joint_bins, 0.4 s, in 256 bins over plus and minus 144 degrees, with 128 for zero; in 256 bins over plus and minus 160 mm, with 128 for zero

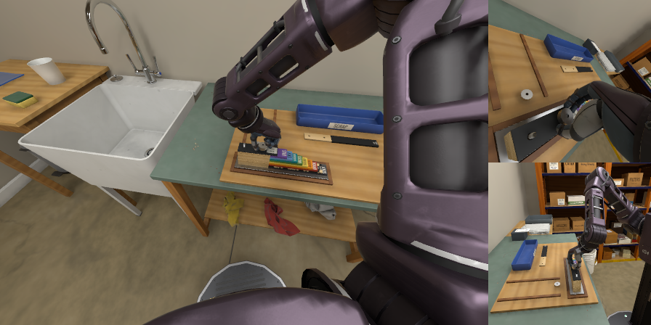R joints 136 11 -142 112 108 -76 151, 448 -130 959, 0 0 -100, 22 -98 0, 29, tips 13 18 104, 20 60 105, 5 60 105, -8 34 55, -18 33 50. Torso joints 591. Base. Camera 126 -15 1305, 61 -11 -79, -18 -98 0

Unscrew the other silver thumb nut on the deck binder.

128 128 128 129 127 128 128 57 128 132 128 129 122 128 128 125 128 128 128 128 128 128 128 128 128 128 128
